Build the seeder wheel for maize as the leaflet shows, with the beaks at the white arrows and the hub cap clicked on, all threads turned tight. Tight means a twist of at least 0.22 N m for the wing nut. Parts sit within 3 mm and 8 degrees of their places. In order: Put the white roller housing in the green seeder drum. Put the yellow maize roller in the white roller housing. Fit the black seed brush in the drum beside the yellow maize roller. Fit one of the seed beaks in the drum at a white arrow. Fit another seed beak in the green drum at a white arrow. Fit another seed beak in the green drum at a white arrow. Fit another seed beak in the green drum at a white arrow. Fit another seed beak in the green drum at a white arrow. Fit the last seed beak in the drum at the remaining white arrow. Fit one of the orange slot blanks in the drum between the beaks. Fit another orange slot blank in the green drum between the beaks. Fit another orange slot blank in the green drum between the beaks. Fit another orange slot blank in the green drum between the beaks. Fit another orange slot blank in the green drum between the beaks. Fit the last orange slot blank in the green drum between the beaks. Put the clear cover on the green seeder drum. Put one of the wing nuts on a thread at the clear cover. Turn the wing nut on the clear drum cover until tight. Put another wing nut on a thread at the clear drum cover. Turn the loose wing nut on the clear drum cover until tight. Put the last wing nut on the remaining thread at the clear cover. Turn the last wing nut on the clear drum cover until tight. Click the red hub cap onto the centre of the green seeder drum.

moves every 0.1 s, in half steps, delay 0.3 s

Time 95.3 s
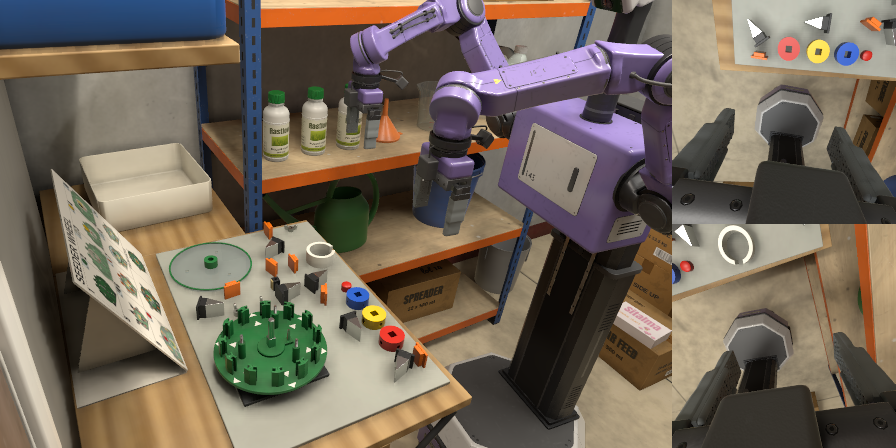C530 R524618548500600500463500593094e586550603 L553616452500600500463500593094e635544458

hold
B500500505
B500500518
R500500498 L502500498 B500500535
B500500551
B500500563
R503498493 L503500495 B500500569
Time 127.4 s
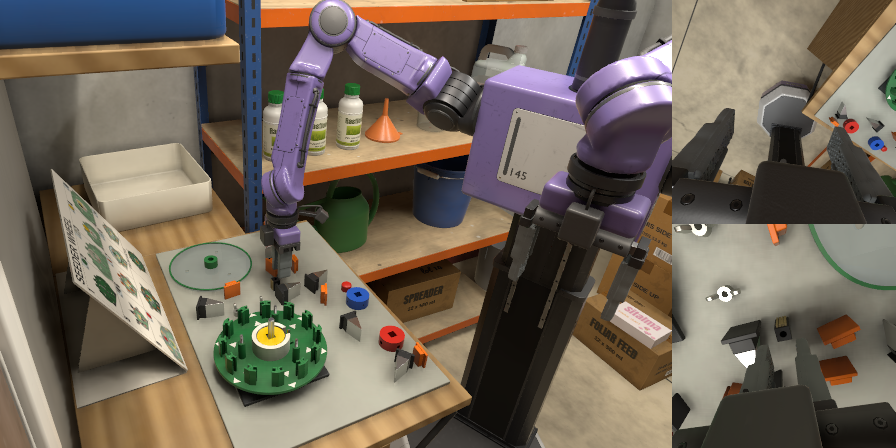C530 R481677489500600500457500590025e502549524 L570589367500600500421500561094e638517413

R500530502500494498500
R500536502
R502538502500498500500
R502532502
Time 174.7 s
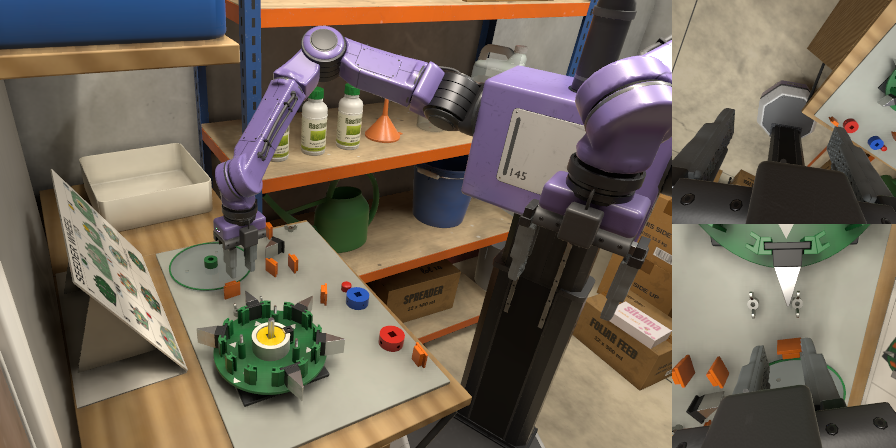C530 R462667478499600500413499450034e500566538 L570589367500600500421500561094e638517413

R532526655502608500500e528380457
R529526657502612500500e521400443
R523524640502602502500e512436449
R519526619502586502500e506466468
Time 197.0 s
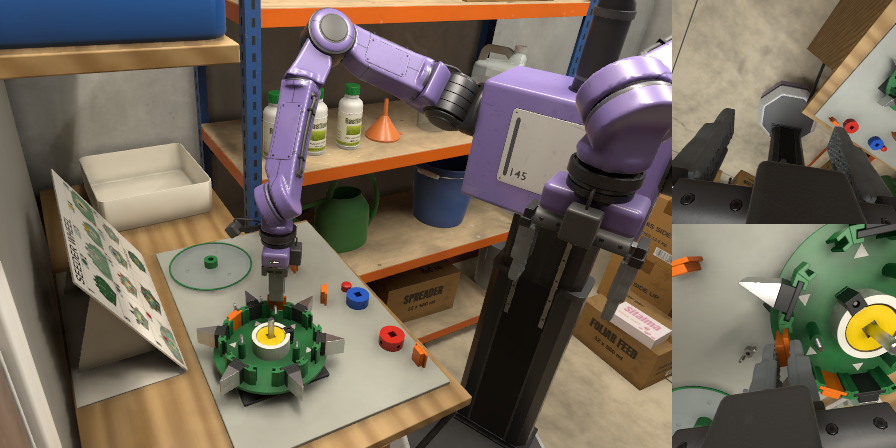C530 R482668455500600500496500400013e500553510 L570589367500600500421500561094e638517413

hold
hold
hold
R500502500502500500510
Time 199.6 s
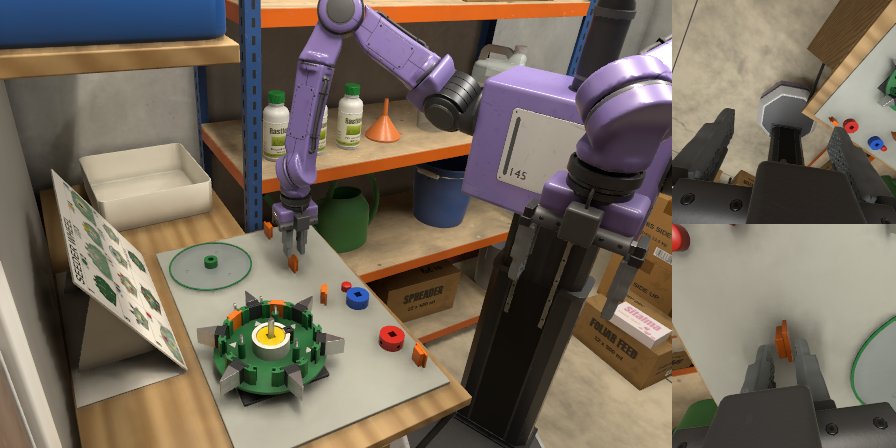C530 R487677507500600500411500455024e506543529 L570589367500600500421500561094e638517413

R500500500
hold
R500504500
R500508500
R500514500498498500500
R500518500
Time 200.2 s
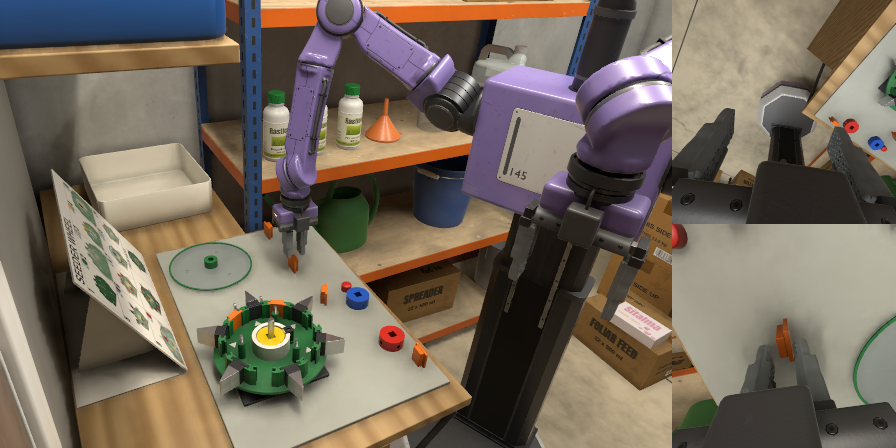C530 R487677508500600500411500455024e506543529 L570589367500600500421500561094e638517413

R500518498
R500516500
hold
R500504500500500500476
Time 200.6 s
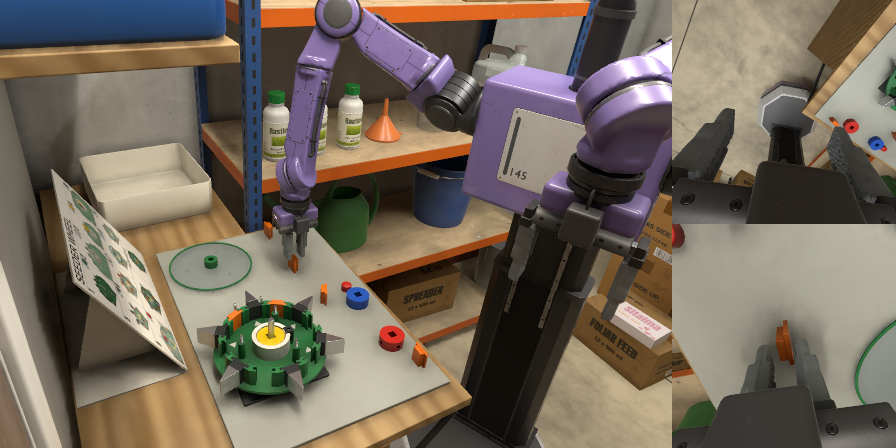C530 R488680508500600500411500454024e505545528 L570589367500600500421500561094e638517413

hold
hold
hold
R500498500
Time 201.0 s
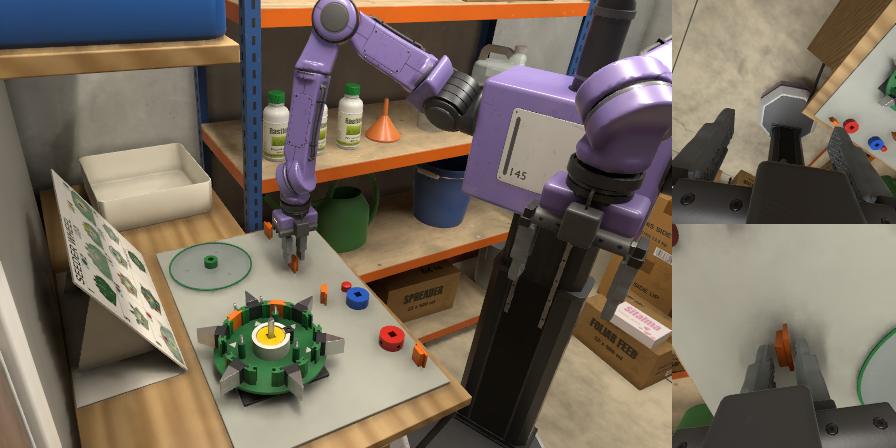C530 R487681507500600500411500454013e504546528 L570589367500600500421500561094e638517413

R501488496
R503472487
R509452463
R515436434
R524428399
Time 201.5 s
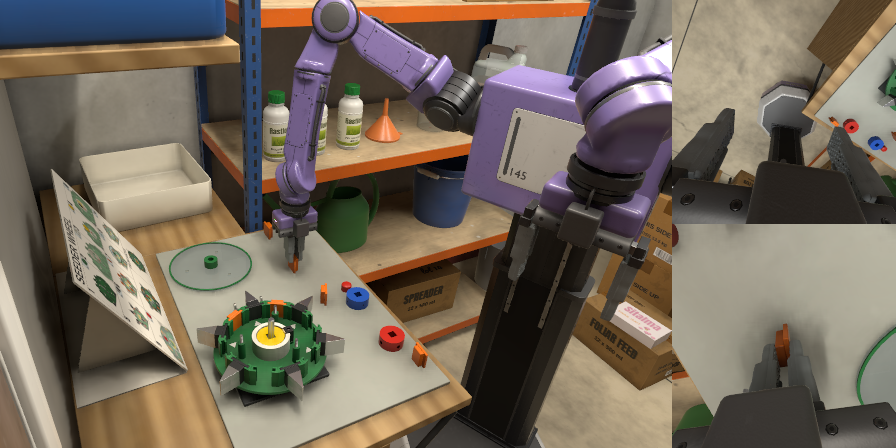C530 R487680507500600499411500454013e505545528 L570589367500600500421500561094e638517413

R529426373
R533432356
R534440348
R535450344e513484424
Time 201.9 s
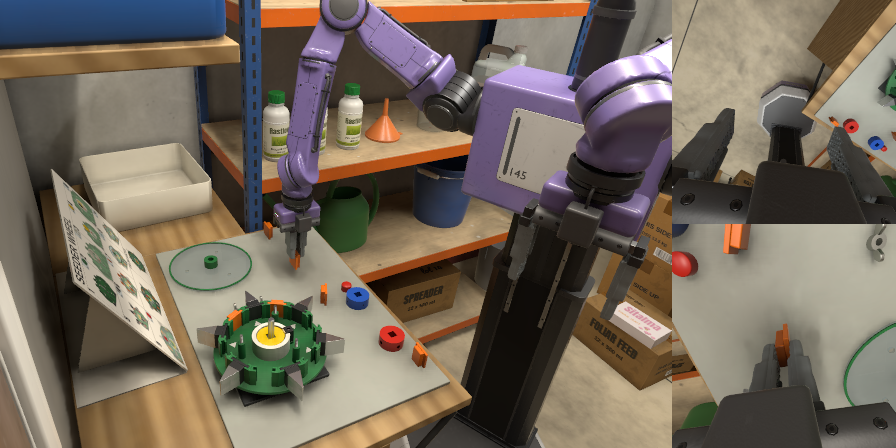C530 R490671496500600500411499454013e509537522 L570588367500600500421500561094e638517413

R534458342e510494420
R535468344500498500500e507504415
R534478350
R531494367
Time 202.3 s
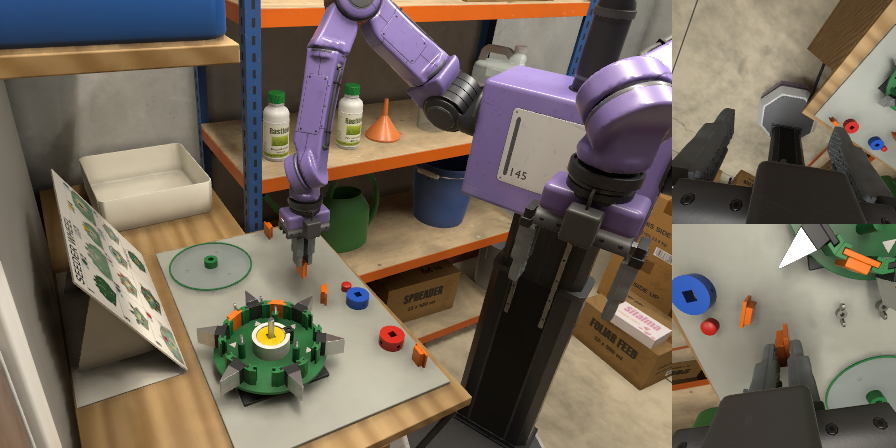C530 R495661473500600500411500454013e512533509 L570589367500600500421500561094e638517413

R526510390498500498500
R517520427
R509524457
R502518481
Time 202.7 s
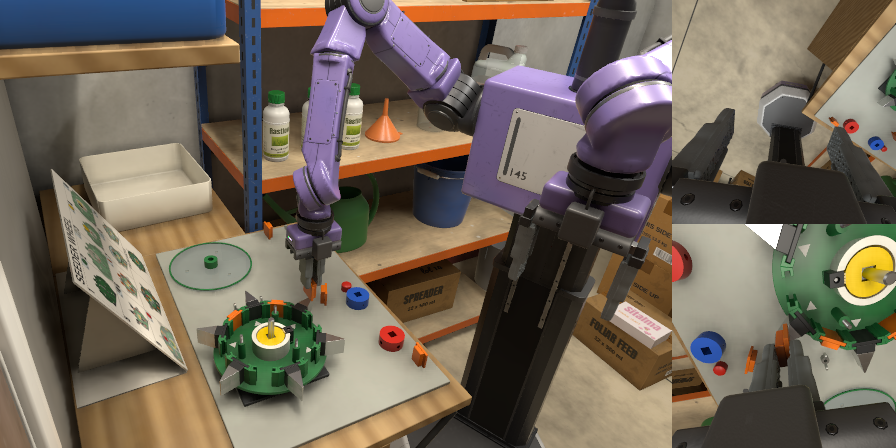C530 R500658450499600501412500453013e513535495 L570589367500600500421500561094e638517413

hold
hold
hold
hold
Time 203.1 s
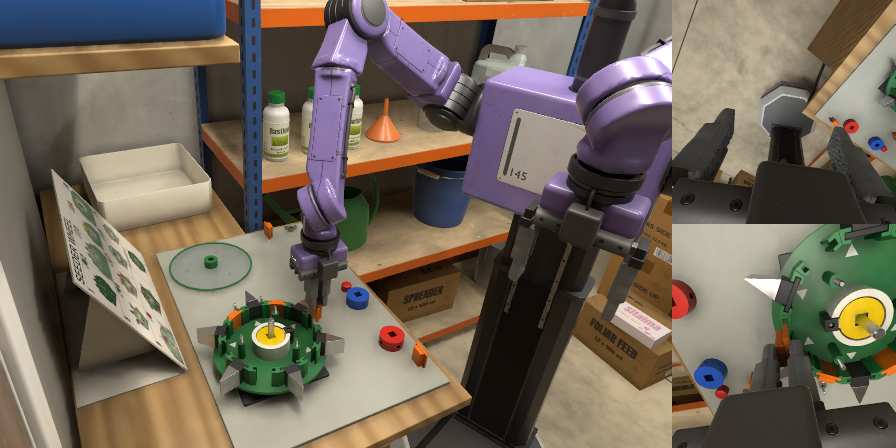C530 R502661442500600500411500454013e512538490 L570589367500600500421500561094e638517413

R500502502
R499504504
R499508504
R500510502
R500512500
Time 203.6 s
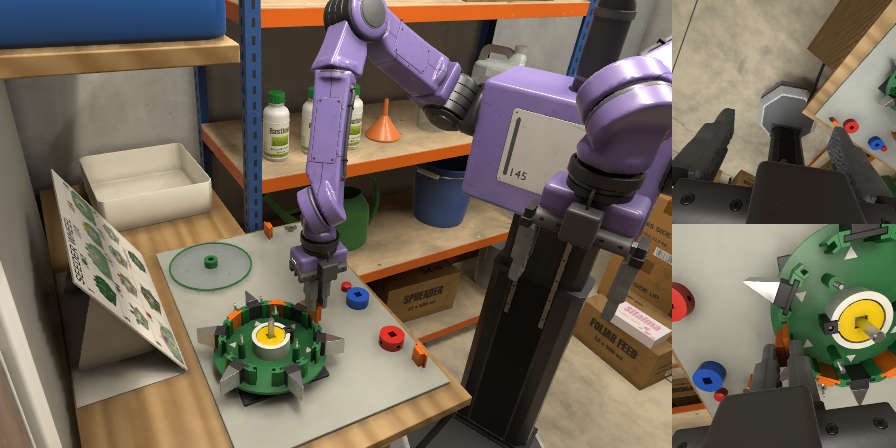C530 R502662442500600500411500454013e512539490 L570589367500600500421500561094e638517413

R500512500
R500512500
R500514500
R500518500
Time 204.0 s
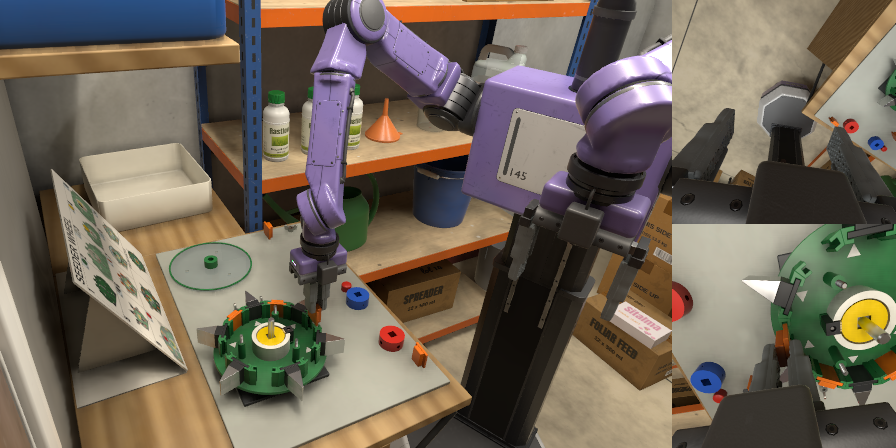C530 R501663443500600500411500453013e512540489 L570589367500600500421500561094e638517413

R500524500
R500526500
R500528500
R500524500
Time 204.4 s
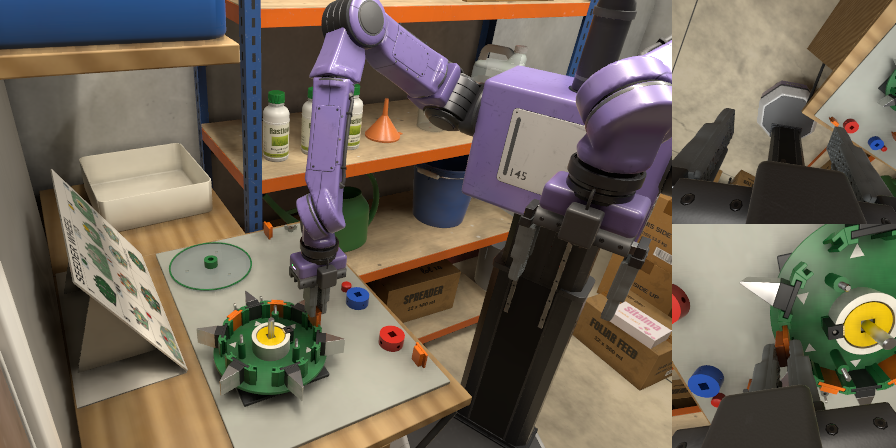C530 R501666442500600500411500454013e511541488 L570589367500600500421500561094e638517413

R500518500
hold
hold
hold
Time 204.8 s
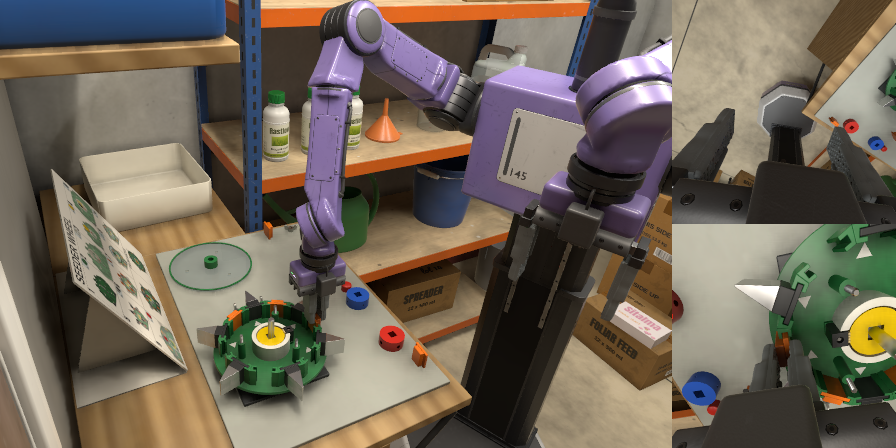C530 R502670442500600500411500453013e511544485 L570589367500600500421500561094e638517413

R500502500500500500510
R500502500500500500508
hold
hold
hold
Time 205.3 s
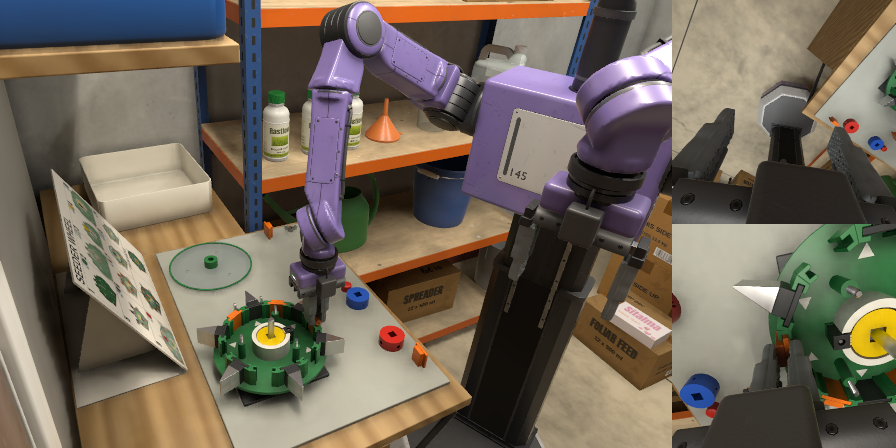C530 R502671443500600500411500454023e511544485 L570588367500600500421500561094e638517413

R500498500
R502494500
R520484498
R546476494500502500503
R589476487
R625486482500504500500
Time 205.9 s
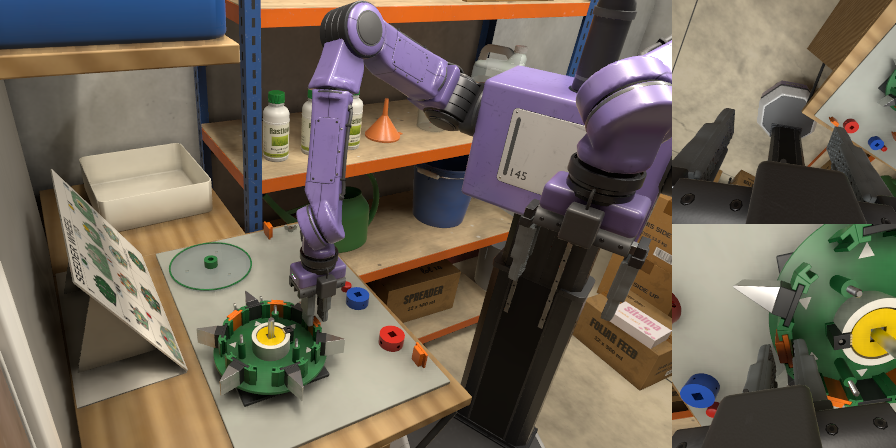C530 R502670442500600500411500453021e511543485 L570589367500600500421500561094e638517413

R653500478500506500500
R663514476500506500500
R663526478500506500500
R658534481500506500500
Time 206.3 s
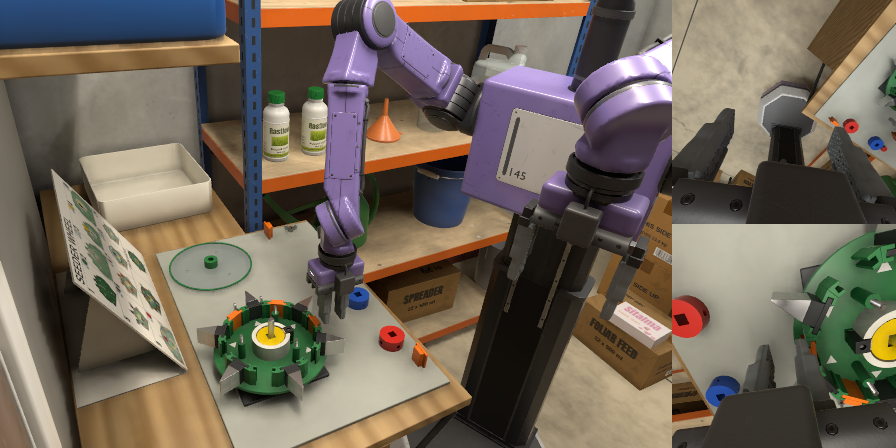C530 R515667440500600500411500455024e521537477 L570588367500600500421500561094e638517413

R638538485
R612540489500504498500
R578536492
R548532494500502498500
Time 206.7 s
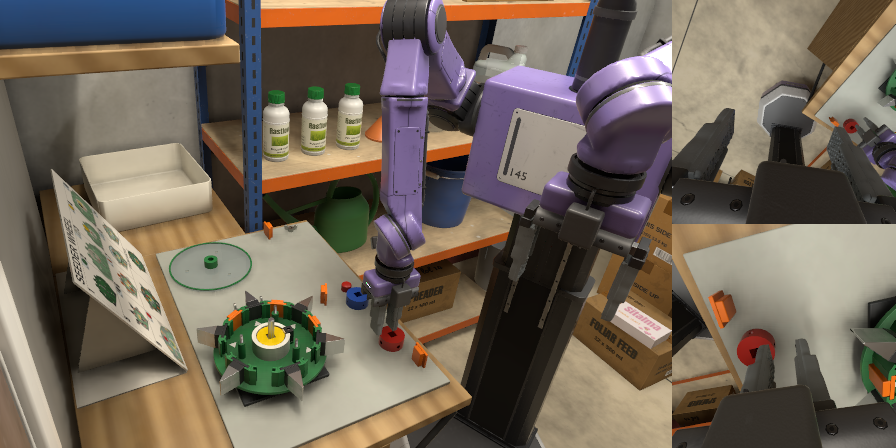C530 R541671436499600500409499458024e541537461 L570589367500600500421500561094e638517413

hold
hold
hold
hold
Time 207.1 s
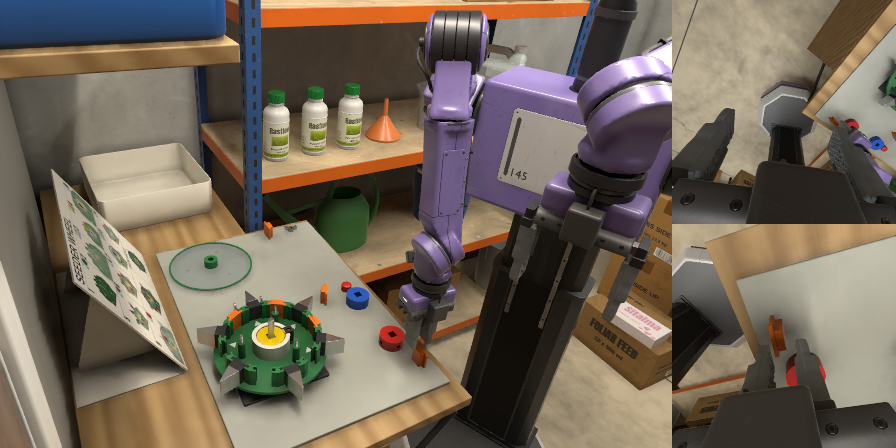C530 R553677435499600500409499459024e550540455 L570589367500600500421500561094e638517413

R500504500
R500508500
R500514498
R500518498
R500518500
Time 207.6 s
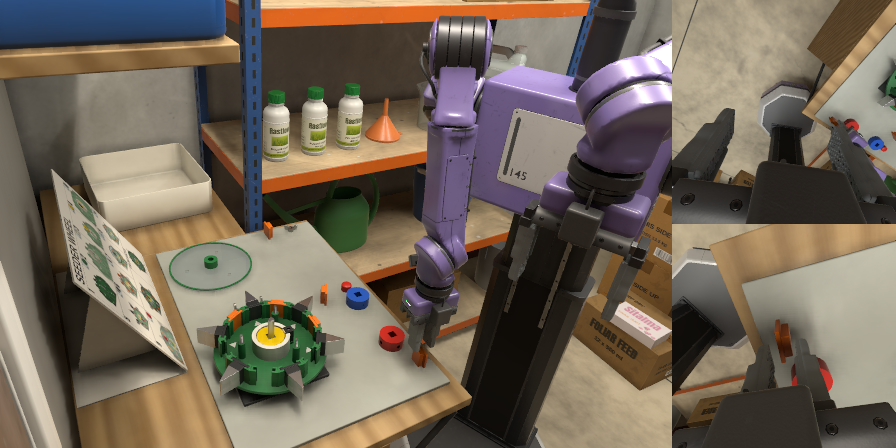C530 R554678435500600500409500460024e551541454 L570589367500600500421500561094e638517413

R500514500
R500510500
R500504500500500500476
R500502500
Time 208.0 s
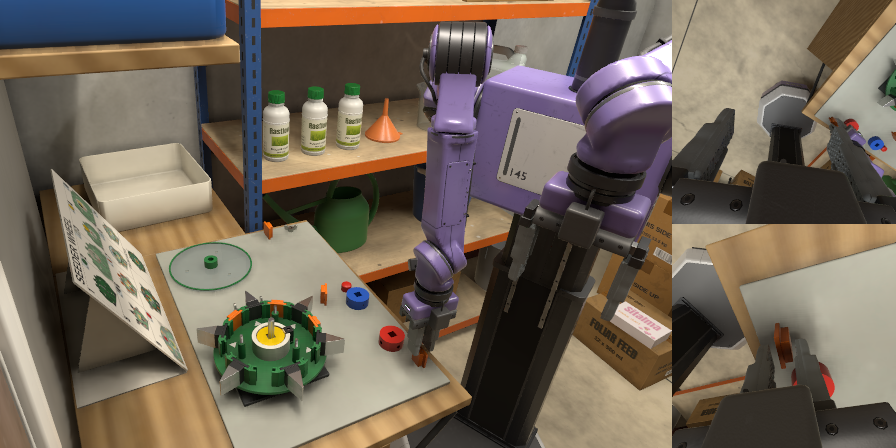C530 R554680435500600500409500459024e551543453 L570589367500600500421500561094e638517413

hold
hold
R500498500500498500500
R496488499500494500500
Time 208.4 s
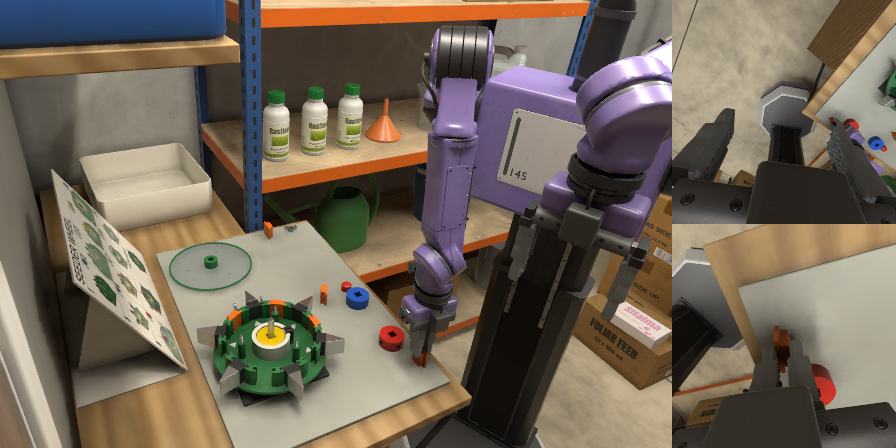C530 R554681435500600500409500460013e551544452 L570589367500600500421500561094e638517413

R487474497500486500500
R465456487500472500500
R436442477500460500500e401470562
R403434465500450500500e368478583
R379434458500446500500
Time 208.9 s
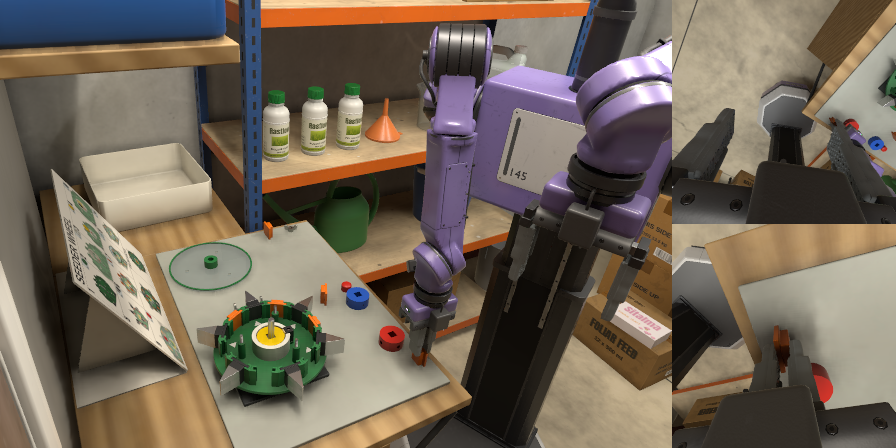C530 R553679435500600500410500455013e548542455 L570589367500600500421500561094e638517413

R361440451500444500500
R354446449500444500500
R350452450502442502500
R350456448500442502500
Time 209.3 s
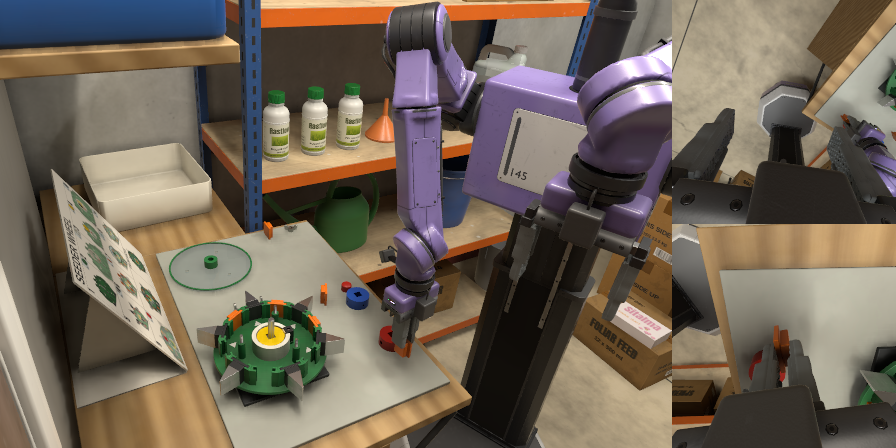C530 R538669429500600500426500433013e527539468 L570589367500600500421500561094e639517413

R348464448500442502500
R348470448500442500500
R350480450500442500500
R357488452500444500500
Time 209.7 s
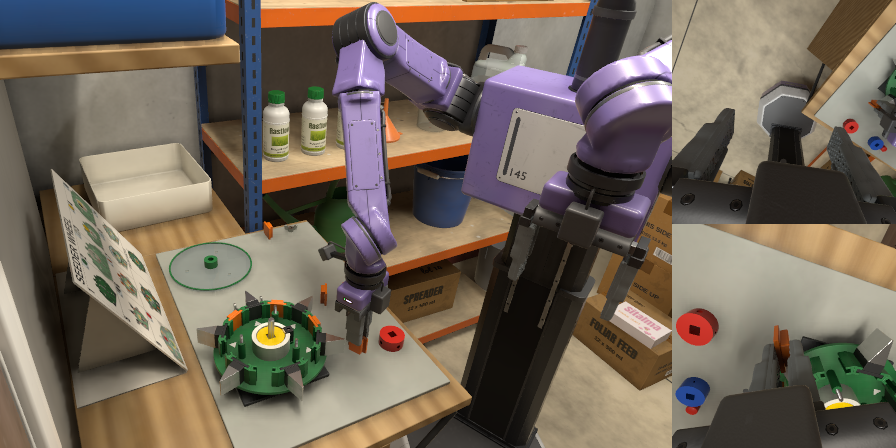C530 R515661420500600500450500413013e512547479 L570589367500600500421500561094e639517413

R379502458498450502500
R403512465498458502500
R436520477498472502500
R464522485498484500500
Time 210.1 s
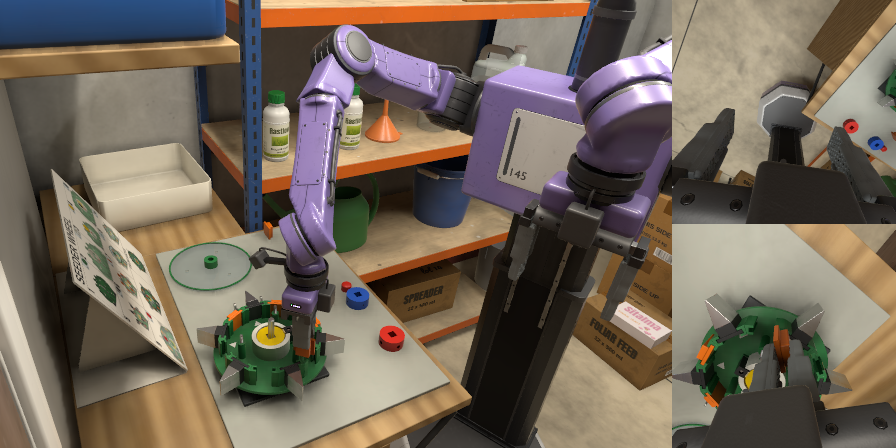C530 R491658412501600501480501402013e506559480 L570589367500600500421500561094e639517413

R486518491498492500500
hold
hold
hold
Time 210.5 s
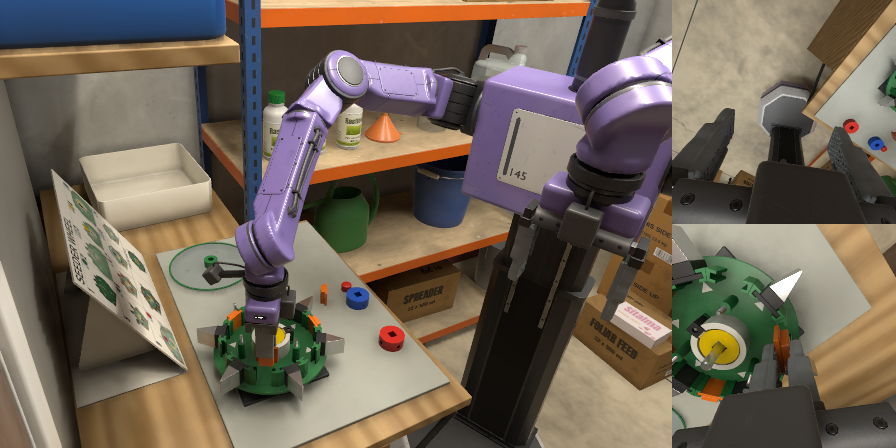C530 R481661409500600501495501400013e505566478 L570589367500600500421500561094e638517413

hold
R500500500
R500502500500498500500
R500504500500492500500
R500506500
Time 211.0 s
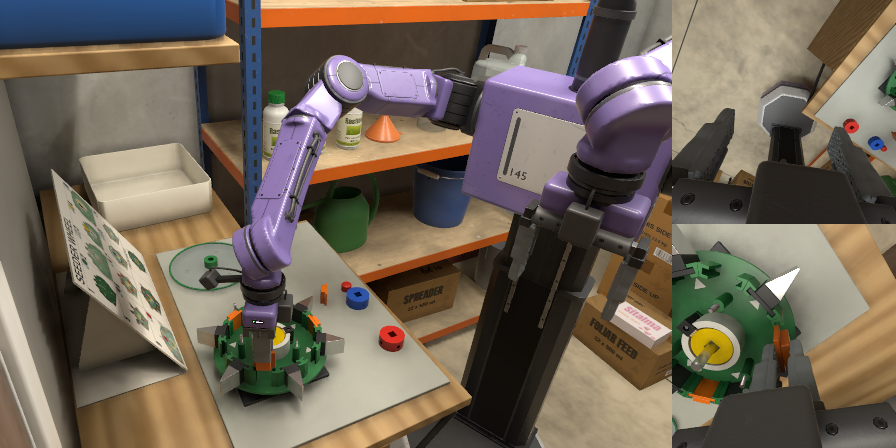C530 R480662408500600500496500400013e505566478 L570589367500600500421500561094e638517413

R500508500500492502500
R500510502
R500512502500498500500
R500514502
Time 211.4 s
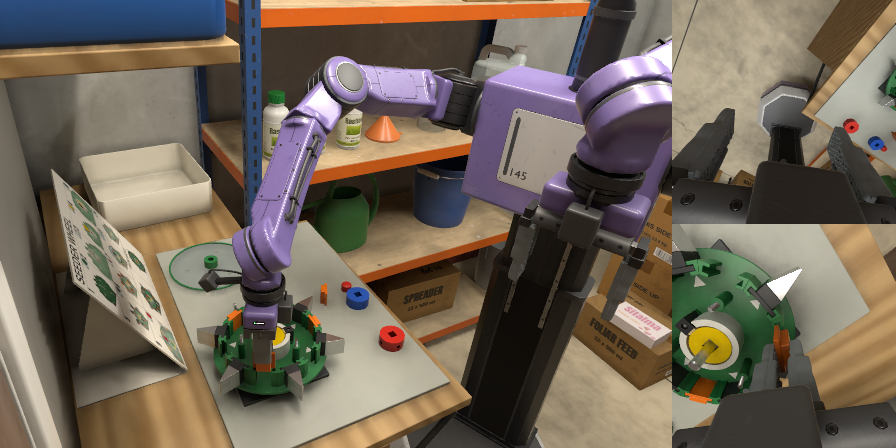C530 R480662408500600500500500400013e505567477 L570589367500600500421500561094e638517413

R500512500
R500516502
R500524502
R500534502
